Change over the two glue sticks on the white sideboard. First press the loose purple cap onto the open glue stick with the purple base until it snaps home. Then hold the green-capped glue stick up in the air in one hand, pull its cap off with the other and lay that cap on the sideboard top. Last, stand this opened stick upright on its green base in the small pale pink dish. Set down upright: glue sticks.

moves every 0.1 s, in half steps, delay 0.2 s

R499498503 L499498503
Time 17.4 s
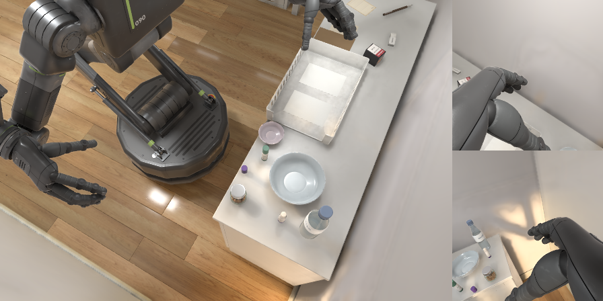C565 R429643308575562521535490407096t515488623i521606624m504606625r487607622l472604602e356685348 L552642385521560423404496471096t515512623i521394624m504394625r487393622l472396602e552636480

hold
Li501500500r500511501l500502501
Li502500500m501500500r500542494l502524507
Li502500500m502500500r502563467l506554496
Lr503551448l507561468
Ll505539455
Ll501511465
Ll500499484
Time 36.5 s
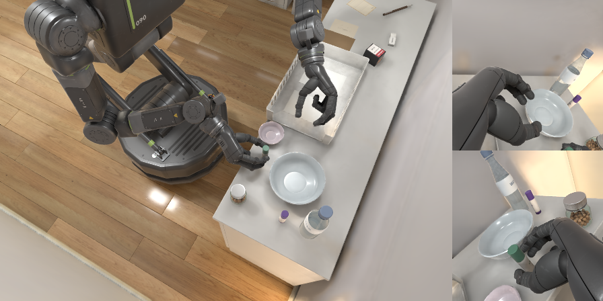C565 R517709344590544501501500400025t516526625i524566626m506567625r490540566l478539560e397707369 L545683358456553427415500552035t515478624i524428625m506428625r490460566l479461560e549651484

Rt499504500i500493500m500495500
Rt499505500i500493500m500495500
Rt499500500i499498499m500495500
Rt500503500i499497499m500499500
Rt501508497i499494498m500498498r500500499l501500499
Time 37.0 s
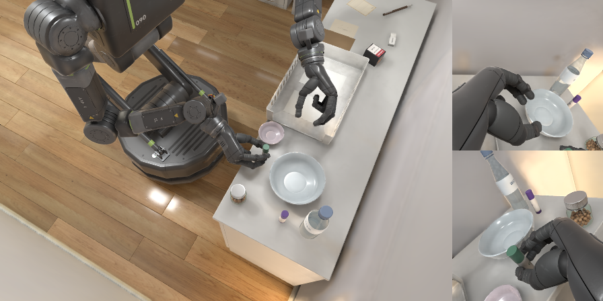C565 R517709344590544501501500400014t515530625i525558627m506560626r490540566l478539560e397707369 L545683358456553427415500552035t515478624i524428625m506428625r490460566l479461560e549651484

Rt501514496i499492498m500496498r500500497l501500497
Rt501516495i498491497m500494497
Rr500500497l501500497
R499488498497496502500r500500497l501500497 L493494500502500499500
R502472499490488507500r500500497 L483486500503498498500
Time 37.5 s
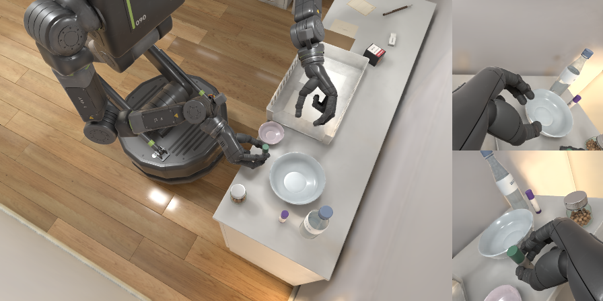C565 R517709344590544501501500400012t515531625i524557626m506559625r490540564l479539557e397707369 L545683358456553427415500552035t515478624i524428625m506428625r490460566l479461560e549651484

R503458501482480512500r500500497l500500498 L471476500509496496500
R505456504478474517500r500500497l500500498 L462470502514494495500
R507458507478472520500 L455464502517492493500
R511462509478472520500e522474429 L451464502520490491500
R513464513476472519500t502515496r500501498l500501499e527472433 L448466502520488491500
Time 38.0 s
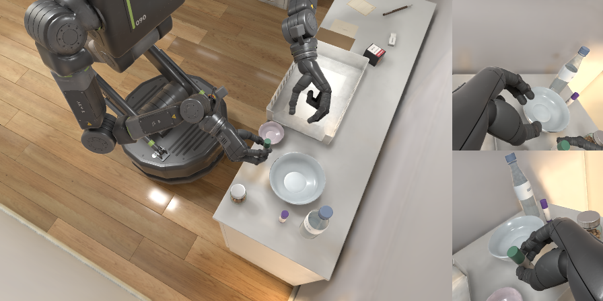C565 R518701345583555508518487403012t514531625i524557626m506559625r491540559l479539553e399704357 L539678358460560431413498548035t515478624i524428625m506428625r490460566l479461560e550649481

R516464513476474519500e532470437 L450474501517490493500
R519462516480476516500 L459488497512494497500
R520462518486482512500r499501499l500501499 L474504494508498497500
R516470516491488508500 L485512493
R508482509
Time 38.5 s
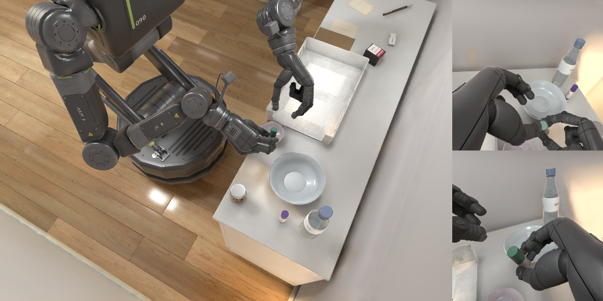C565 R522693349572568513541475412012t515531625i524557626m506559625r490541557l479540552e407698344 L529674358468570436409497542035t515478624i524428625m506428625r490460566l479461560e551647472

R502492503r500502499l500501499
hold
hold
L495512496499502498500t500499500
L490526492498502494500t500493499i500502500m500503499r500500499l500500499
L487538487498504494500t500497500m500502500r499500500l500501500
